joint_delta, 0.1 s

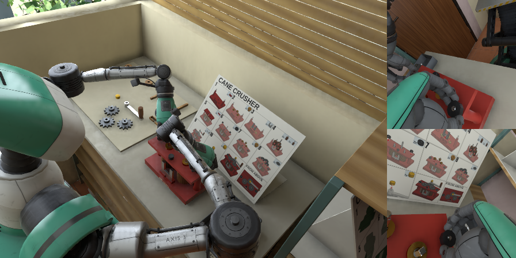R joints 118 48 -100 122 66 -102 113, 493 -176 135, 0 0 -100, 73 -68 0, 24, tips 16 27 125, 25 65 125, 6 66 126, -10 43 56, -22 42 51. L joints 101 25 -83 72 124 -91 -79, 513 29 134, -1 0 -100, 62 79 0, 24, tips 17 -28 125, 24 -65 125, 7 -67 125, -10 -42 56, -22 -42 51. Torso joints 180. Base. Camera 9 -489 846, 59 44 -68, 66 -74 9

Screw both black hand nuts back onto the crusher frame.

R501567505547465594343503t500499500i500502500m500502500r500500500l500500500 L496564502590472608657503t499501500i500499500m500497500r500501500l500500500 B500500500
